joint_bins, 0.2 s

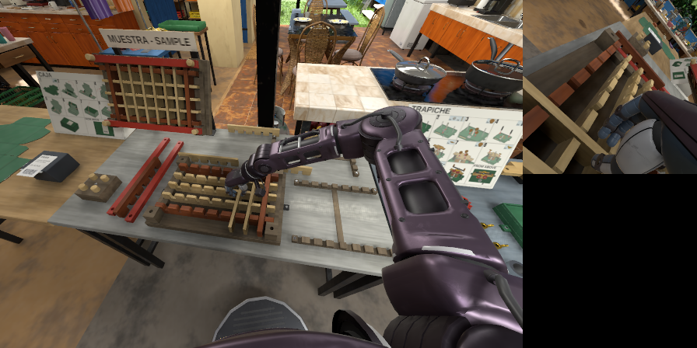R joints 93 25 -121 97 86 -24 -3, 485 25 87, 6 -3 -100, 26 96 -1, 16, tips 12 25 105, 20 53 105, 5 53 106, -8 35 48, -18 35 43. Torso joints 707. Base. Camera 128 -11 604, 64 -8 -76, -12 -99 0

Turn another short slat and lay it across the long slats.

135 131 133 133 139 120 123 62 128 129 128 128 128 128 128 128 128 128 128 130 129 126 131 128 128 128 128
